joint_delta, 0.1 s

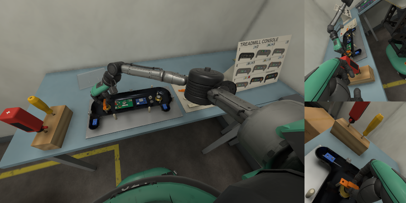R joints 74 9 -82 64 93 -52 -41, 516 126 54, 1 3 -100, 7 100 3, 1, tips 15 35 124, 16 56 125, 7 45 63, -11 42 56, -22 42 51. L joints 43 108 -46 98 141 -78 -87, 342 460 222, -1 0 -100, -26 97 0, 16, tips 17 -25 107, 17 -68 108, 6 -43 74, -10 -41 66, -21 -39 59. Torso joints 275. Base. Head -15 47. Camera 117 -20 516, 59 -18 -79, -25 -97 2

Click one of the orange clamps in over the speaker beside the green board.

R496506498509494509501499t502517494i503483493m500500500r500500500l500500500 L500500500500500500500499t500500500i500500500m500500500r500500500l500500500
